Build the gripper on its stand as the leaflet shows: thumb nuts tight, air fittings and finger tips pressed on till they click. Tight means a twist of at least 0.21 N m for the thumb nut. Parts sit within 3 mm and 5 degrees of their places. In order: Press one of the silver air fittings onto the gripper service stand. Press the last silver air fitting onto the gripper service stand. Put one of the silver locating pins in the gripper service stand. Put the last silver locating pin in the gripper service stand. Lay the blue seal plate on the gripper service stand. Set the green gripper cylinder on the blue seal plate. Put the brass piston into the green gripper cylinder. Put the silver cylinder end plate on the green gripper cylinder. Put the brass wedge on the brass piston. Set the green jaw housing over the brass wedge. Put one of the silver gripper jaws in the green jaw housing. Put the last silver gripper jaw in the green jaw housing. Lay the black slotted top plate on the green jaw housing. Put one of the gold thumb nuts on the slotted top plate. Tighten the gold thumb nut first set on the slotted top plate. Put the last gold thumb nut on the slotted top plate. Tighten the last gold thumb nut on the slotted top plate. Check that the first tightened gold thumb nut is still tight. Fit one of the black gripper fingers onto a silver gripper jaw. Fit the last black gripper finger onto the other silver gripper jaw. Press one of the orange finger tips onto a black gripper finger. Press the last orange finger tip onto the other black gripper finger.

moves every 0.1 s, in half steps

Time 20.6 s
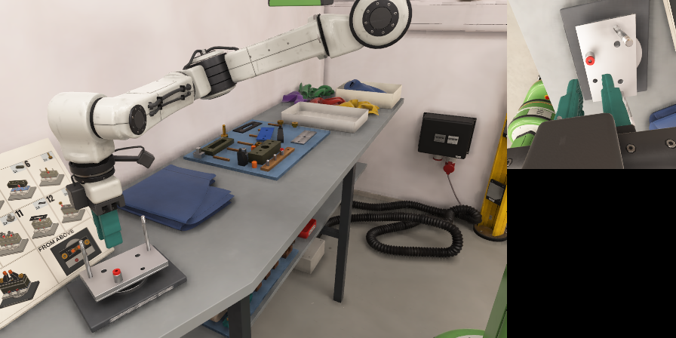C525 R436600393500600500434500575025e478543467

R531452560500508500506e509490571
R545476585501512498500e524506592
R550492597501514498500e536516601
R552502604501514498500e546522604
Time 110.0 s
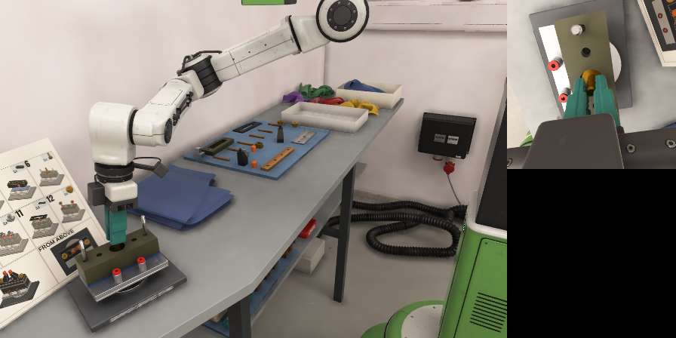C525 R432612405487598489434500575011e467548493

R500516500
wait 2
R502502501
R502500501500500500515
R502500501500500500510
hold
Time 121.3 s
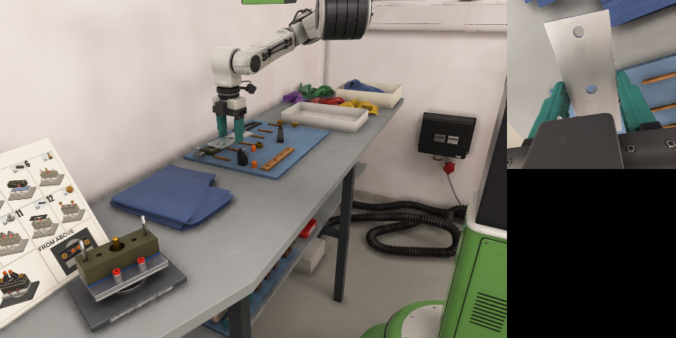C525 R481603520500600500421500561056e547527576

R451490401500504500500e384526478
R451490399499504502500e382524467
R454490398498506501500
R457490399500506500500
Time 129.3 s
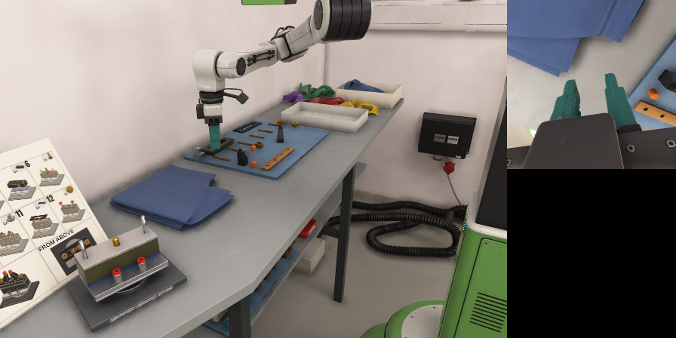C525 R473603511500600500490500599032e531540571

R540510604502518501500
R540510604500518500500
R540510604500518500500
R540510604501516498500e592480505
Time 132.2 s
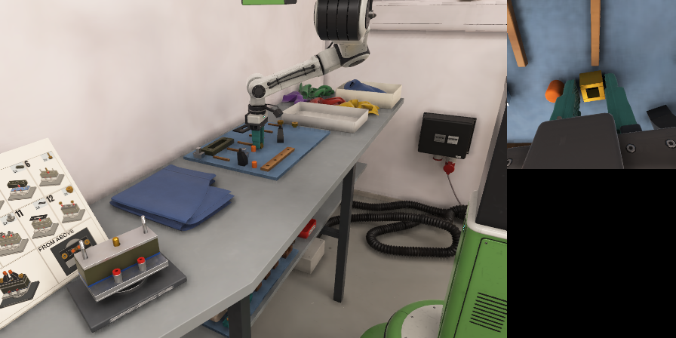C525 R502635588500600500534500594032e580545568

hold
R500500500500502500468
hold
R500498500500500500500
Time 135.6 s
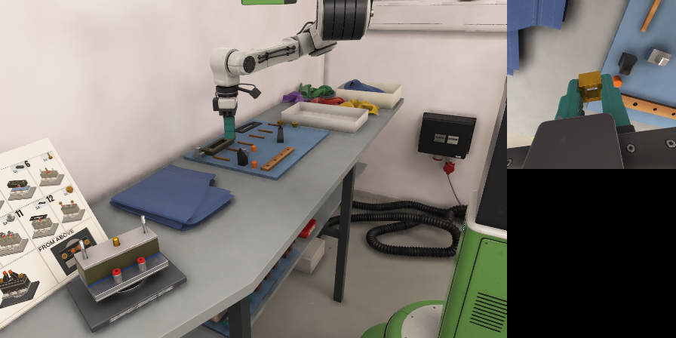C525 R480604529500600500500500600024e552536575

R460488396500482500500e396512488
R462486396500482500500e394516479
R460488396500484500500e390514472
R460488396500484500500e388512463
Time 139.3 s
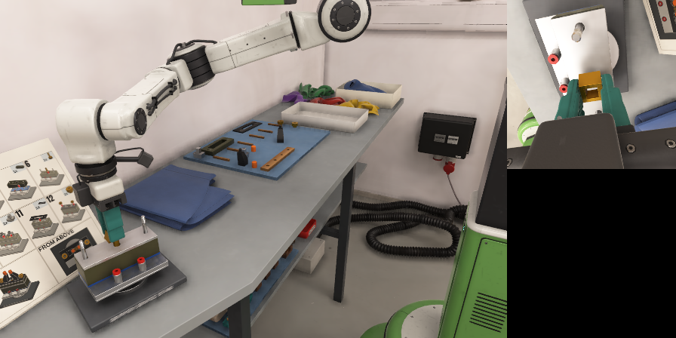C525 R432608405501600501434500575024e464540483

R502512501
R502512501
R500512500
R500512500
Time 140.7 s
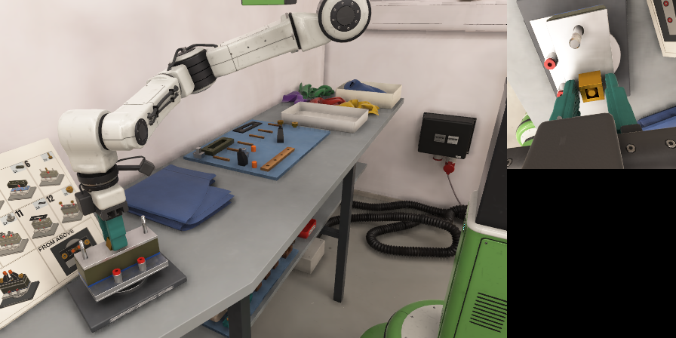C525 R432612405502600502434500575033e465543482

hold
R500496500
R500486500
R500470500e495480505
R500448500e490468506
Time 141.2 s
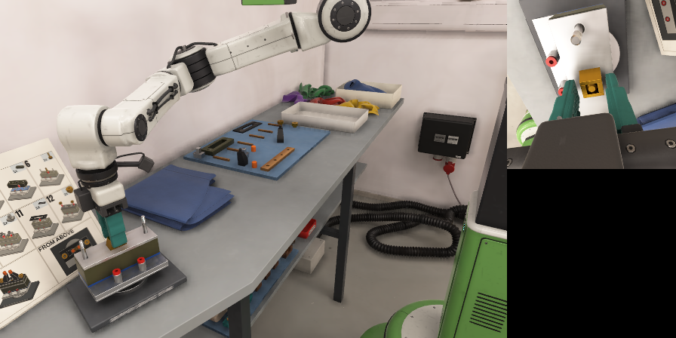C525 R432609405502600502434500575033e464541483

R500432506e490464514
R505438533500498500500e493474540
R510452563500496500538e499480572
R516474592500494500500e507492595
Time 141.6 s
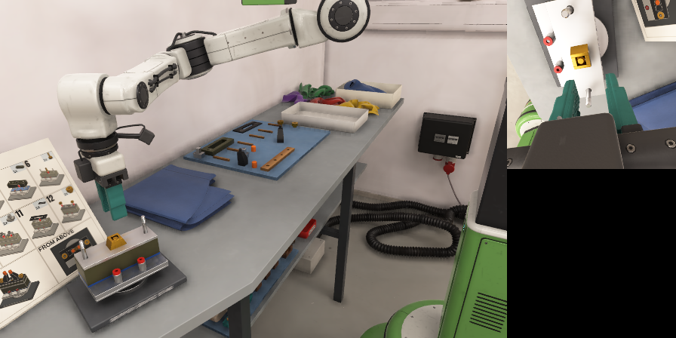C525 R433597412501600501433500574033e463535491

R519490605500494500500e516502606
R521502612501494498500e524506608
R519504611501494498500e531504606
R519504611500494500500e538502604
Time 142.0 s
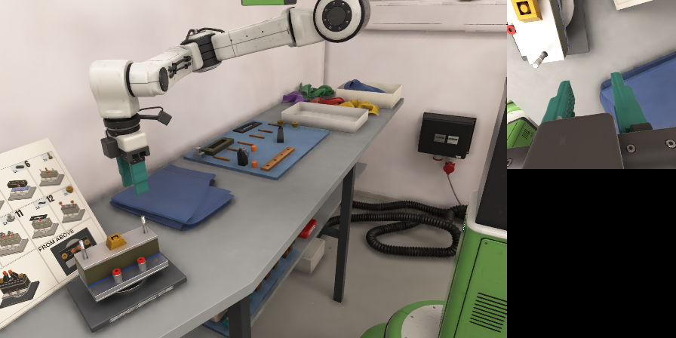C525 R437596434501600501429500571049e468536514

R519506611500494500500e545502602
R519508611501494498500e550502597
R519508611501494498500e553498592
R519510611500494500500
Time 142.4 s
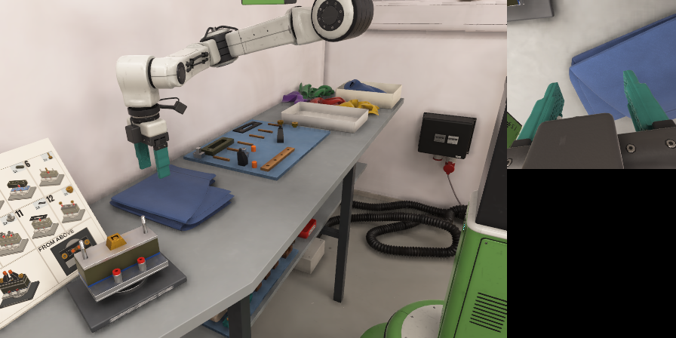C525 R441598458501600501426500568071e479536535

R521510612500496500500
R519510611500496500500
R519510611500494500500e573492574
R519510611500494500500e574486568
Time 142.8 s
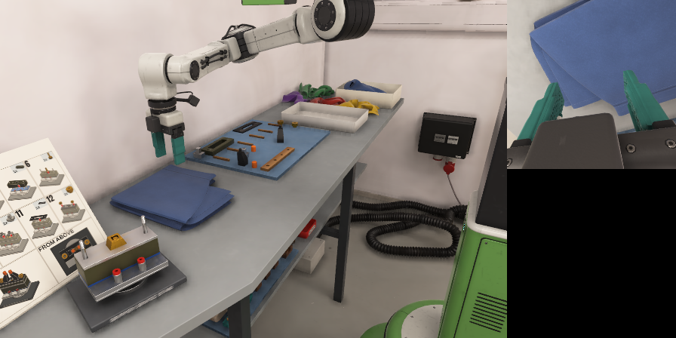C525 R445600482501600500424500565071e494536553

R519510611501494498500
R520510609501494498500
R520512609500494500500
R519510611501494502500e577486544
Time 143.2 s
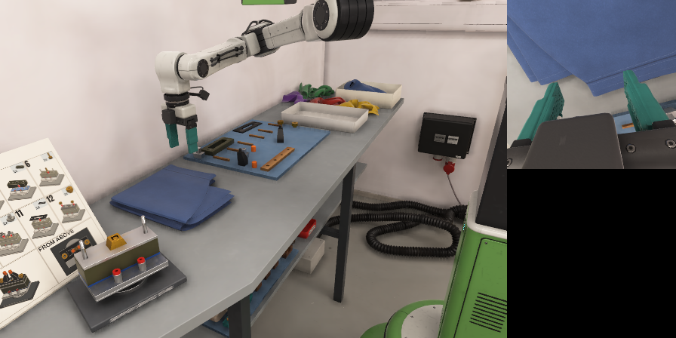C525 R449602506501600500421501561071e511534565

R519510611502494501500e574482539
R519510611500494500500e572484532
R519510611500496500500e571486528
R519510611500496500500
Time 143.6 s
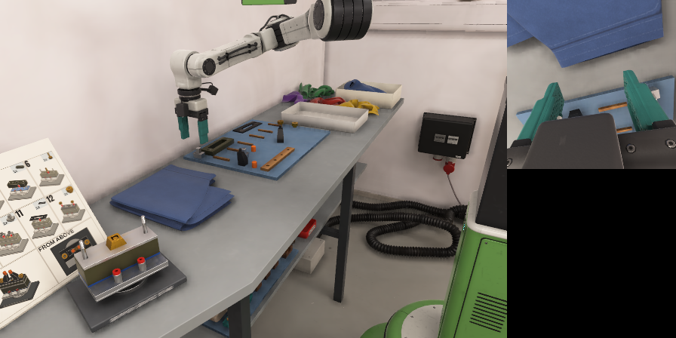C525 R453605530500600500418500558071e527531572

R519512611500494500500
R519510611500494500500
R520510609500494500500e547488511
R520510609502494501500e539486509
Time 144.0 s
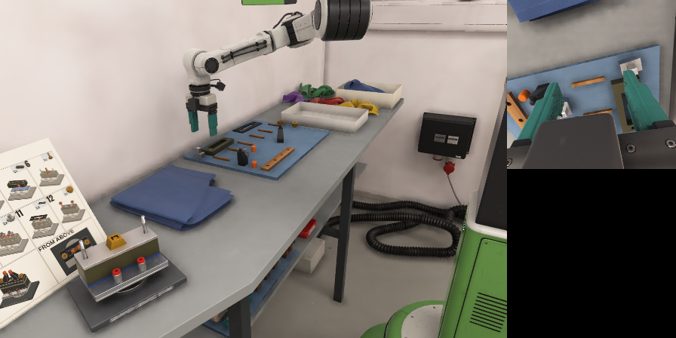C525 R458607553501600500416501554071e539529575

R519510611502494501500e531490507
R519512611500494500500e530498504
R518512609500496500500e522500502
R516518600499496502500e510506501
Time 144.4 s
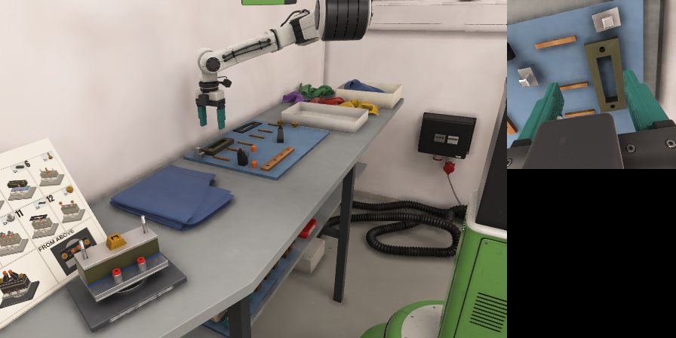C525 R462610577501600500414501551071e544528576

R514524585502496501500e504508499
R511528557502496501500e501512498
R505524528
R503514511
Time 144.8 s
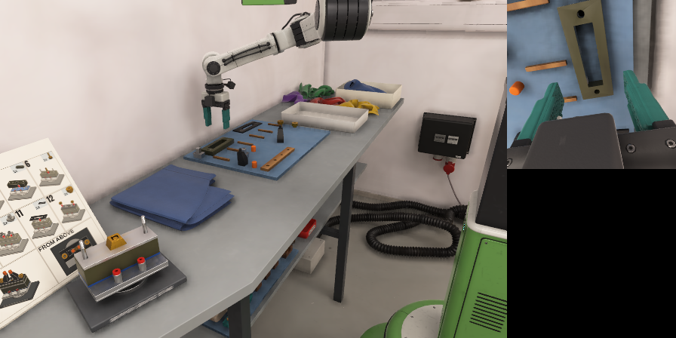C525 R464615590500600500412500548071e545530576

R501504502
hold
hold
R499510496
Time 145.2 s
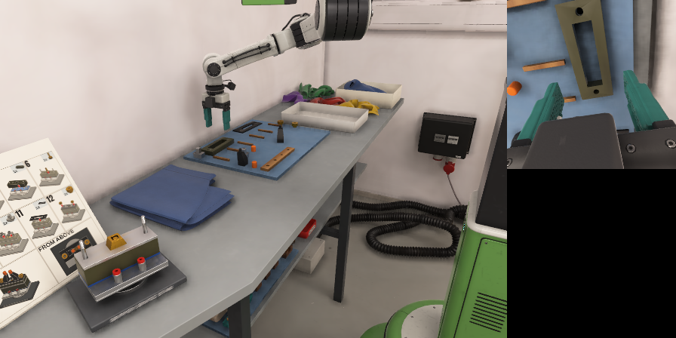C525 R464616591500600500412500548071e545531575

R498522493
R494542490
R495558488
R497560489
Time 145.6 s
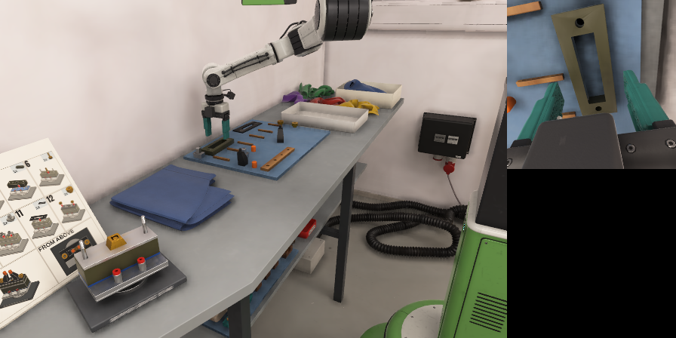C525 R463626588500600500412500548071e543536574

R498552493e488528490
R499538498e491516493
R500524500500498500500
R500510500
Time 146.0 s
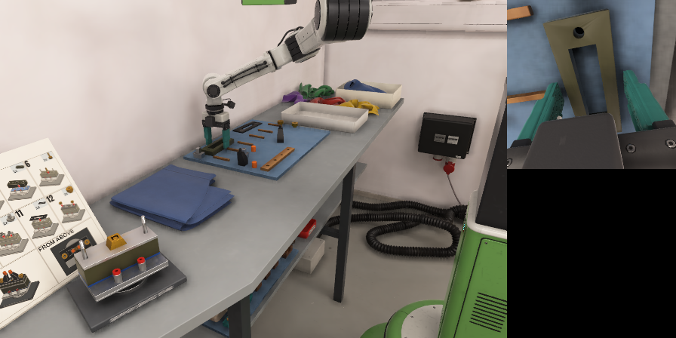C525 R463633588500600500412500548071e541541573

hold
hold
R500498500500500500460
R500500500500500500460
R500500500500500500460
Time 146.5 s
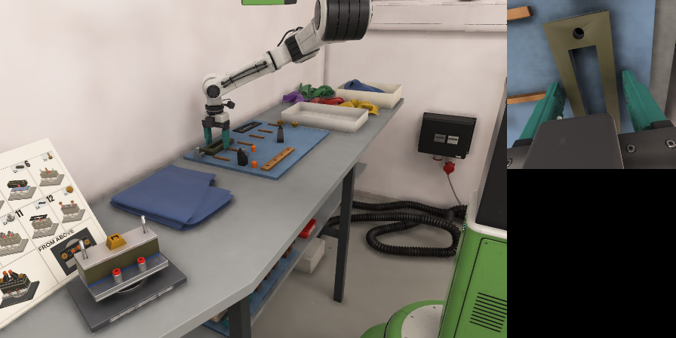C525 R463634588500600500412500548064e541541572

R501500498500500500460
R501498498500500500460
R500498500500500500490
R500492500500500500490
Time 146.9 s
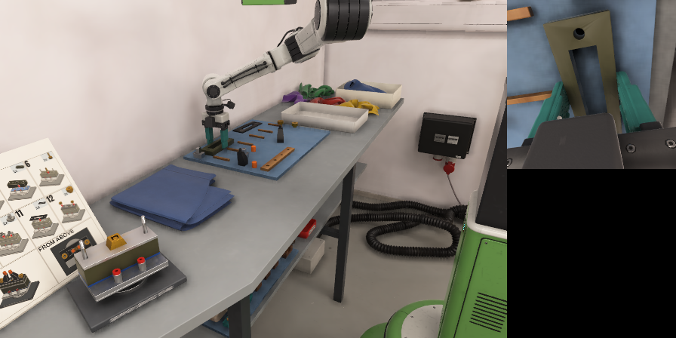C525 R463634588500600500412500548056e541541572

R500482500500500500490
R502466501
R502450501
R500434500
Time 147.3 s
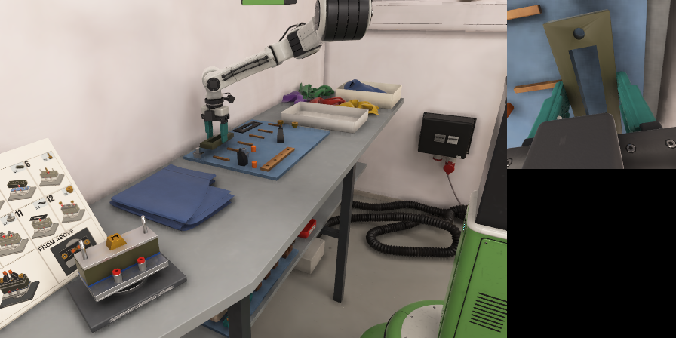C525 R463626588500600500412500547056e542538574

R500424500e513454512
R500432500e508456510
R500452500
R498474499
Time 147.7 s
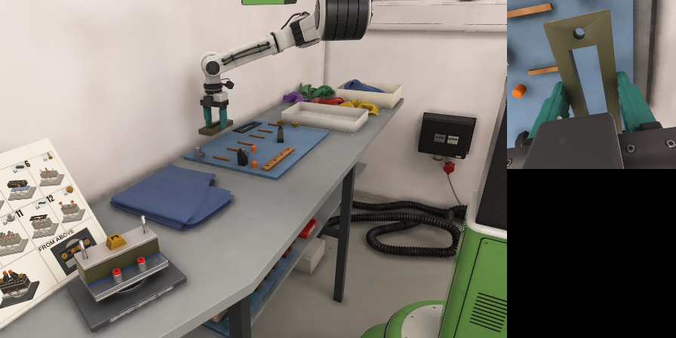C525 R463614588500600500412500548056e544530576

R500488500
hold
hold
hold
R500490494
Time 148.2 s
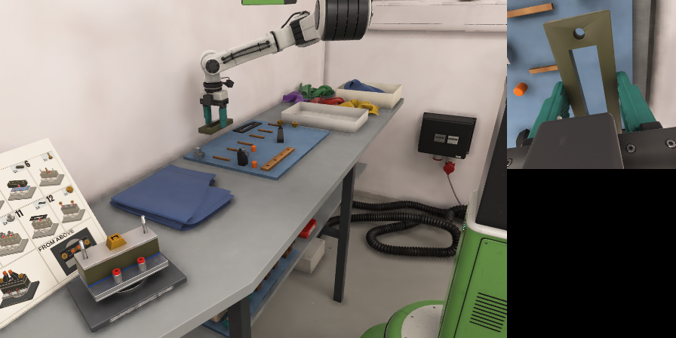C525 R463613588500600500412500548056e544529576

R497480481500502500500
R492474454500504500500
R489476428500504500500
R486480407500504500500e485492500
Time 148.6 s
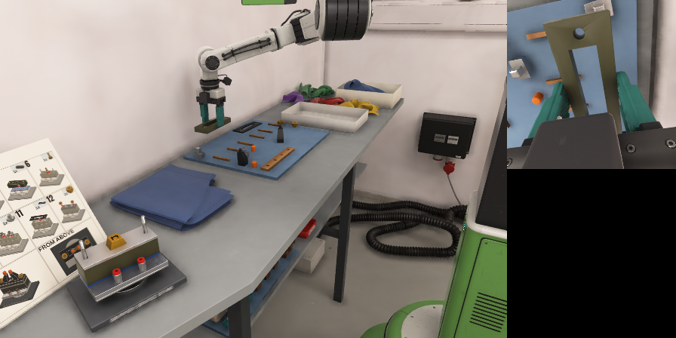C525 R461608576500600500413500550056e545528576

R483484396500506500500e480494499
R482486393500506500500e472500496
R482486393498506499500e466502495
R482488391498504499500
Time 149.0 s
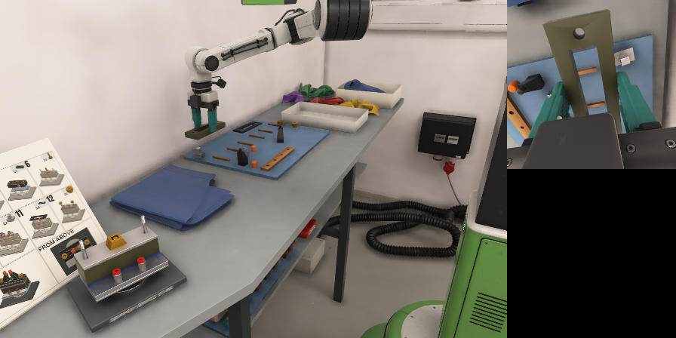C525 R457606554500600500416500554056e539527575

R482488391500504500500
R482488391500506500500
R482486393498506499500e444508485
R482486393498506499500e439506481
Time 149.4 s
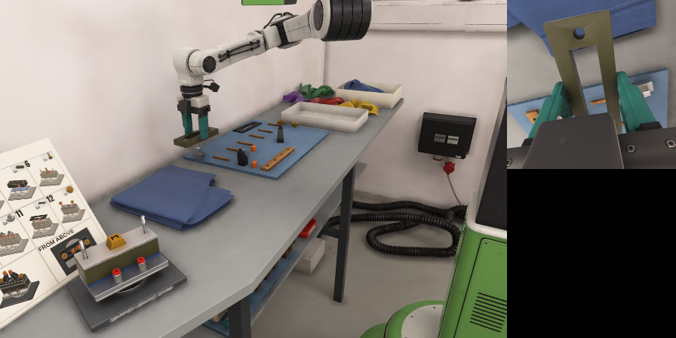C525 R453603531501600500418501557056e528530573

R482486393500506500500e434510476
R482488391500506500500e429510470
R484488392e427510465
R484488394500504500500e426510461
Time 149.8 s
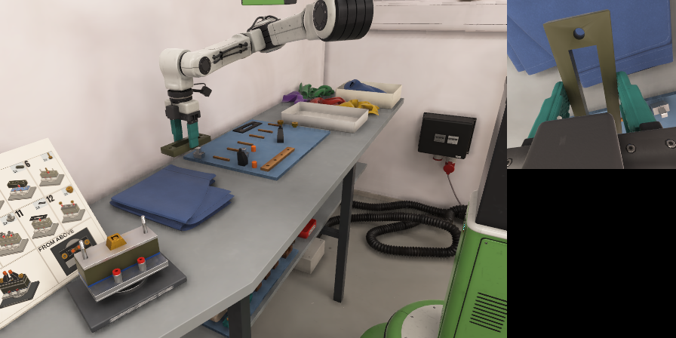C525 R449601508501600500420500560056e514531567

R484486394500506500500e424510454
R482486391498506499500e423510448
R482488391498506499500e424508444
R482488393500506500500e426508438
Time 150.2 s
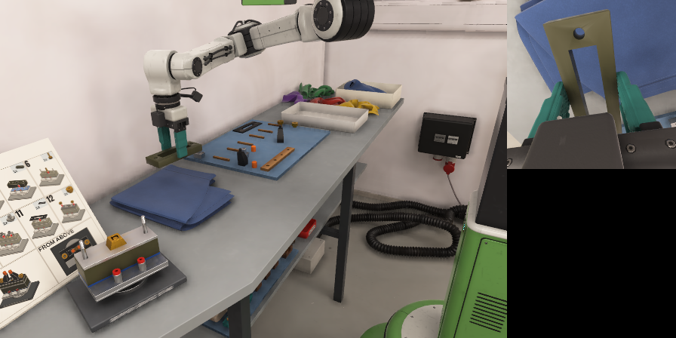C525 R445599484501600500423501564056e497534556

R482486393500506500500e427504432
R482486393e429500426
R482488393500504500500e433502421
R484490394500506500500e438504416
